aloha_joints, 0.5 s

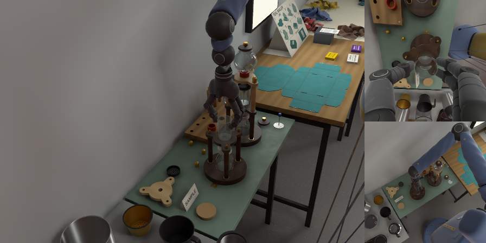R joints 94 17 -117 113 -66 -6 5, 604 12 212, -1 -1 -100, -100 2 1, 47, tips 0 -35 176, 15 34 178, -15 34 178. Torso joints 932. Base. Camera 163 998 946, 44 -70 -56, -87 -50 -7
[1.636, 0.295, -2.037, 1.969, -1.145, -0.105, 0.084, 0.31, 0.000, -0.035, 0.176, 0.015, 0.034, 0.178, -0.015, 0.034, 0.178, 0.932, 0.000, 0.000, 0.000]

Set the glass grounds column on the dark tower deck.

[1.640, 0.297, -2.035, 1.972, -1.147, -0.103, 0.086, 0.43, 0.000, -0.047, 0.176, 0.015, 0.045, 0.178, -0.015, 0.045, 0.178, 0.932, 0.000, 0.000, 0.000]
